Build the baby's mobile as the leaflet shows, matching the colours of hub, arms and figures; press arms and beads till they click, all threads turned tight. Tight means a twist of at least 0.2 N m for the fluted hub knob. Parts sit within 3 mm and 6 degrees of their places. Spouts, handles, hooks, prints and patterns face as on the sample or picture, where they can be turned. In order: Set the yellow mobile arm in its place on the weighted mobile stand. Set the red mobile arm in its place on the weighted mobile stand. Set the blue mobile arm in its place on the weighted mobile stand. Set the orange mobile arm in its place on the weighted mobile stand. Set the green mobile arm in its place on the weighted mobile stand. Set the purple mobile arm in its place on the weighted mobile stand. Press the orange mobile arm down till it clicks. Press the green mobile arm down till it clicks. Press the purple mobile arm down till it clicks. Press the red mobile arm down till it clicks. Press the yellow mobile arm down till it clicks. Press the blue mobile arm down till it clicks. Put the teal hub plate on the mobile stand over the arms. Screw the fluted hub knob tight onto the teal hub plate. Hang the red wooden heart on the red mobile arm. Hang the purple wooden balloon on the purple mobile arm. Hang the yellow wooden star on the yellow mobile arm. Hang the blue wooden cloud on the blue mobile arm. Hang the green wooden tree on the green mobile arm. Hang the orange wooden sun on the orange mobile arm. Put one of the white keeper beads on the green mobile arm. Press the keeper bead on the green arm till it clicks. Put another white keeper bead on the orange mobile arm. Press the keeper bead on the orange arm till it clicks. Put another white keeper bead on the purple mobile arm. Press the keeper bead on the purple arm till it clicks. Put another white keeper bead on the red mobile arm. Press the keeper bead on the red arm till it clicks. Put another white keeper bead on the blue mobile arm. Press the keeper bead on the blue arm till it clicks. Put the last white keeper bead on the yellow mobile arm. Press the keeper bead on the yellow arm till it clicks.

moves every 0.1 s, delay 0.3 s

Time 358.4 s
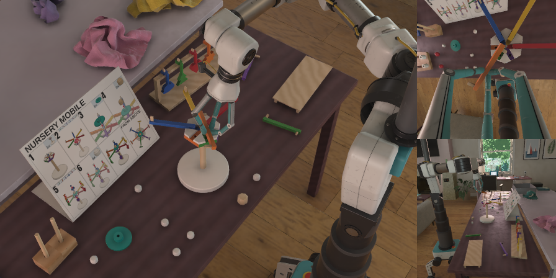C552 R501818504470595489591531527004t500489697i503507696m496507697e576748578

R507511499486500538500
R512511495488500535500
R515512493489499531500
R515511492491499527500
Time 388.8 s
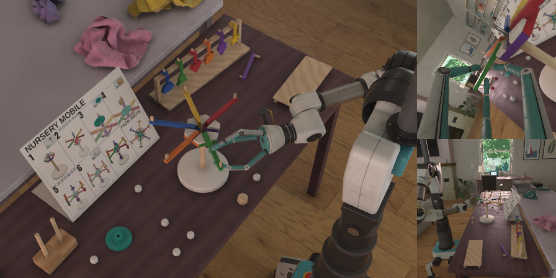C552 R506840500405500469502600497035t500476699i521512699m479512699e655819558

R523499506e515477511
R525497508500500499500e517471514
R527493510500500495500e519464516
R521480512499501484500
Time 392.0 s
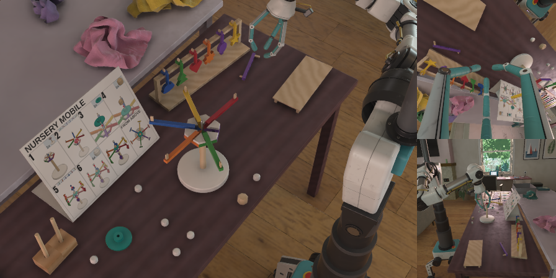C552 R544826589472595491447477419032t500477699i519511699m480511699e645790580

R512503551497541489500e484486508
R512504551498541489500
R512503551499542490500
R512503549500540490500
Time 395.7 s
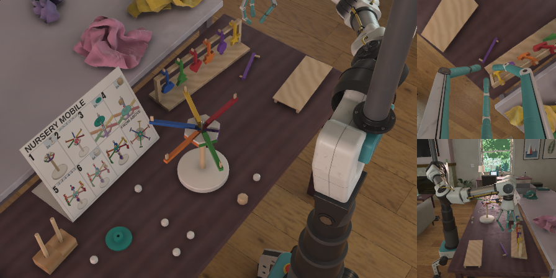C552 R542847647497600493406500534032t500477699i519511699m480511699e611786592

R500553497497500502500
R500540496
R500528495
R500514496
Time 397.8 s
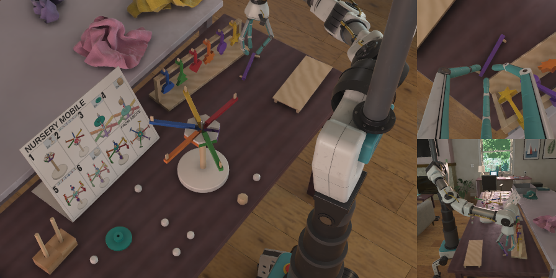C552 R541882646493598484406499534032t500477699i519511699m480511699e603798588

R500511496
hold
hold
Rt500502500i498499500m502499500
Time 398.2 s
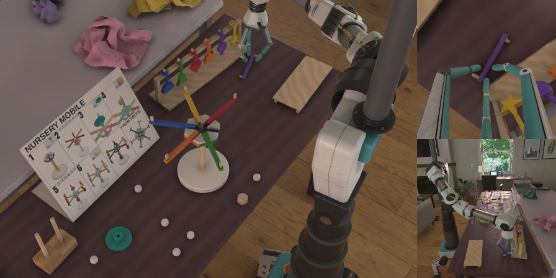C552 R541890645493598484406499534032t500477699i519511699m480511699e601800587

Rt500508500i493496500m506496500
Rt500511500i490495500m509495500
Rt500510500i491495500m509495500
Rt500508497i490494496m510494496
Rt500521491i475484487m525485488
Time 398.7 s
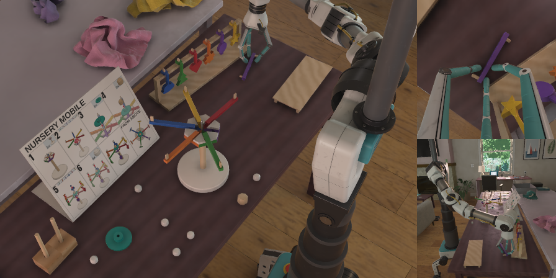C552 R541890645493599484406499534030t500479699i518510699m482511699e600801586

Rt500533483i462476476m537476477
Rt500536482i467475478m533475479
Rt500537482i467474478m532474479
Rt500535483i468473478m535475477
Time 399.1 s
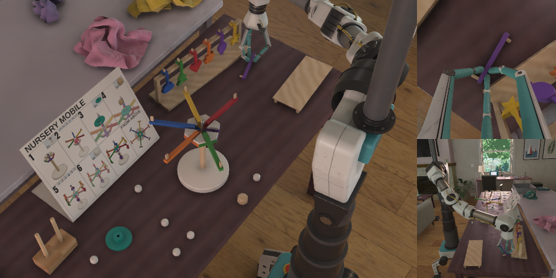C552 R541891645494599484406499534010t500487699i508507698m492507698e600801586

Rt500534484i468472478
Ri468471478
hold
hold
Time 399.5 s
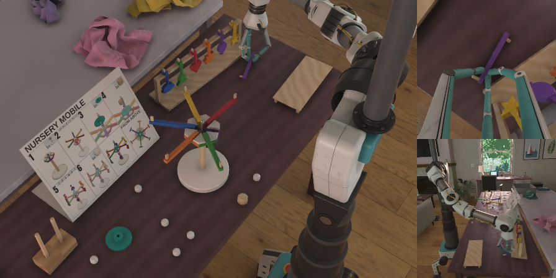C552 R541891645493599484406499534005t500489697i504507696m497507696e600801586

R501490498
R501480498
R501469496500498501500i468470478m534475477
R501462492499494502500
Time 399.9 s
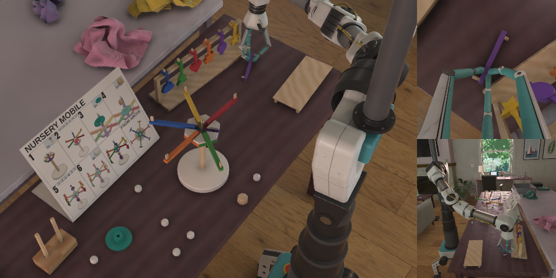C552 R541891645493598484406499534004t500489697i505506697m498507696e600801586

R501463480496484505500e515496502
R502467469494473509500e519500500
R503472459493464512500i460474475m526476481e522503498
R503473457493461515500i458477475m523477482
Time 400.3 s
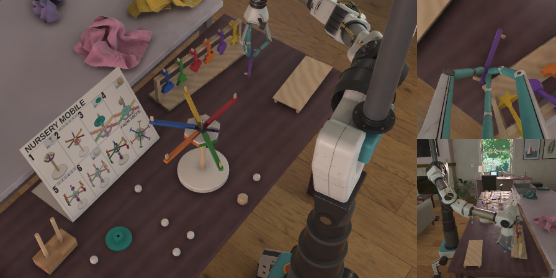C552 R541883644493598484405498532005t500489698i507505697m500507696e604799587

R503474455493460516500
R503474455493460518500i457478475
R503475454493461519500
R503474454494461520500
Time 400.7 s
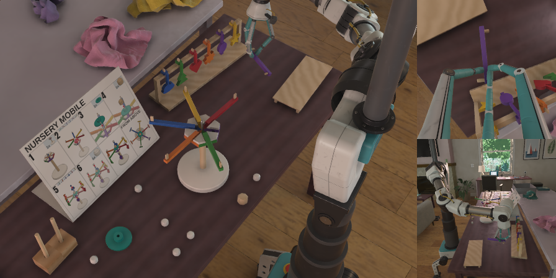C552 R541874634489596476401490502009t500489698i512501698m508505693e613799587

R502475454494462522500i456479474
R502474454495463523500e517505494
R503475454495464524500
R503475454496465526500
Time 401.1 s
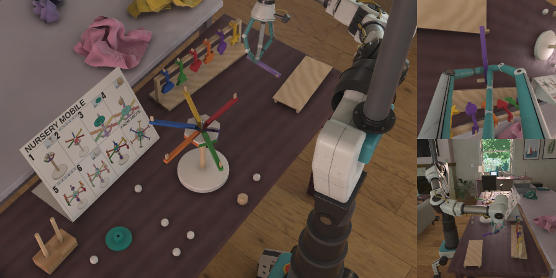C552 R541864616484591461418466455009t500489698i512501698m508506693e621799586

R503476455497465527500i455480474
R503476455497466528500e519498495
R502475454498467529500e518498495
R502475454498468530500
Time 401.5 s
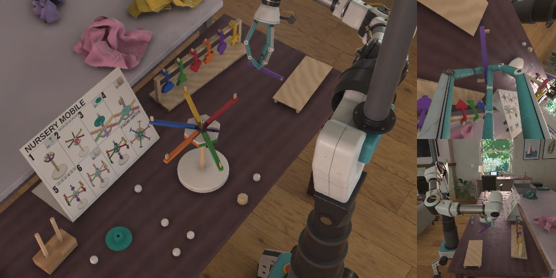C552 R541855600479583449456445429009t500489697i512502698m508506693e628800583

R502476454498469531500i454481474
R502476454498470532500
R502476454499472534500
R503476454500473535500i454482473m523476481e514514485
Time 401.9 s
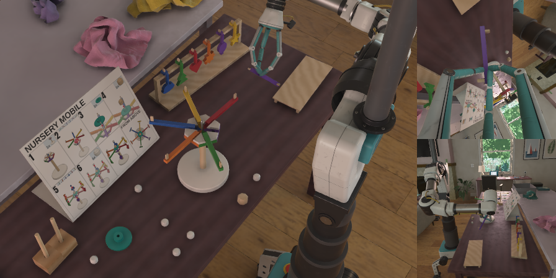C552 R541848587475575439500437422009t500489697i512502698m508506693e635800581

R503476454500474536500e514512486
R502476454500475536500
R502476454501476537500i453483473
R502476454501478538500
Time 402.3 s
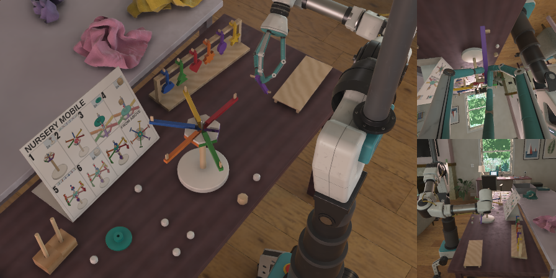C552 R542838569471563428554449433009t500489697i511502698m508506693e640804576

R502476453501479539500
R502477453501480539500
R502477453502482540500e502528472
R502477454502483540500i452484473e504522475
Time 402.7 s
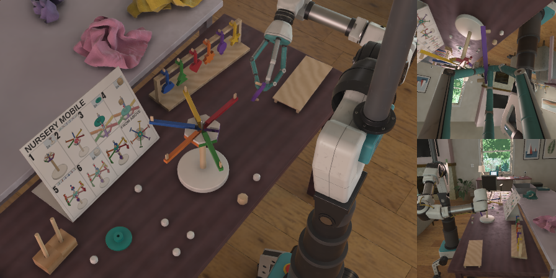C552 R542830553468551420586481453008t500489697i511503698m507506693e643811570

R502477453502485541500e503524471
R501477454502486542500e497530466
R499481457502488542500e490535461
R496487461503489542500e485536459
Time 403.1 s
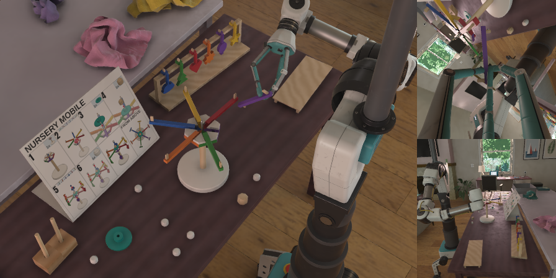C552 R542821537465538414593525474008t500489697i511503698m507507693e643821561

R489498469503491543500e481534461
R482508478503492543500t501533485i452485473e483525470
R475520488503494543500e478523474
R470529495503496542500e477518481
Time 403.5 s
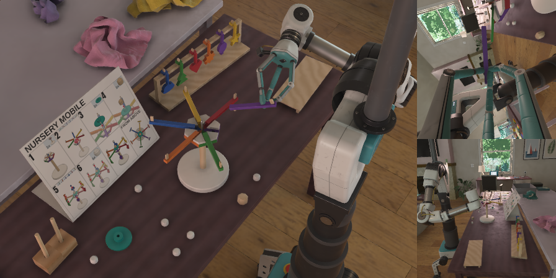C552 R542814522464523410573568488008t500490697i511503698m507507693e641832549

R471537499503498537500e480514486
R476540500503499530500
R486535500503500519500
R493526499t501532486i451485472
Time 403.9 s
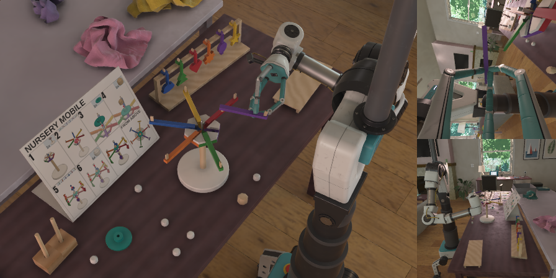C552 R535817517463510407537593495008t500490697i511504698m507507693e633840539

R498515499
R500508499501500501500
hold
hold
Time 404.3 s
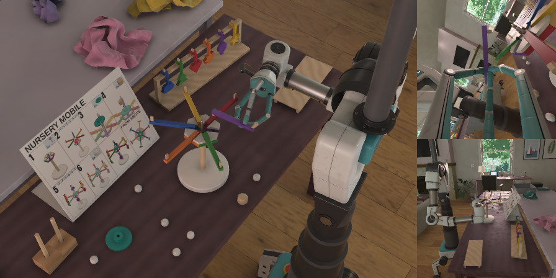C552 R528829517463500407506600498008t500490697i511504698m507507693e628844536

hold
Rt501531486i451485472
hold
hold
hold
